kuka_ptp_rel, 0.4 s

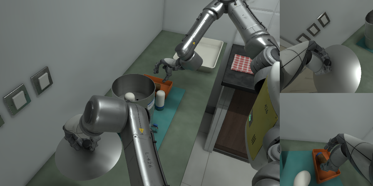R joints 106 82 -123 133 -147 72 -43, 544 -374 1040, 35 3 -94, 71 -65 25, 55, tips 13 15 134, 26 87 136, 7 87 135, -11 44 71. L joints 73 77 -52 120 77 -72 46, 637 270 1220, 0 0 -100, -96 30 0, 22, tips 15 -30 134, 25 -68 135, 7 -68 136, -11 -63 131. Torso joints 782. Base. Camera 371 621 1775, 21 -73 -65, -96 -28 1

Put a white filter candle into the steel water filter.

R: PTP_REL {A1 2.40, A2 -0.61, A3 0.57, A4 -2.42, A5 9.88, A6 -12.43, A7 -26.18}
R: GRIP(55.3)
L: PTP_REL {A1 -0.04, A2 0.03, A3 0.00, A4 0.05, A5 -0.02, A6 0.03, A7 0.02}
L: GRIP(7.4)
